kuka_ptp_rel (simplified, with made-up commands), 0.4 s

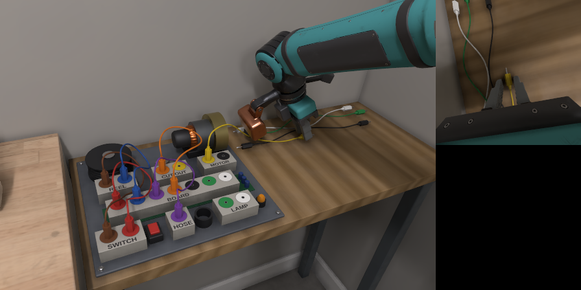R joints -13 8 108 -29 68 -76, 708 47 17, 8 -44 -89, -98 -19 0, 24. Camera 52 408 461, 80 -18 -57, -18 -98 5

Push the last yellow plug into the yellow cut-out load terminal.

PTP_REL {A1 0.13, A2 -0.01, A3 0.34, A4 0.00, A5 -0.52, A6 0.15}
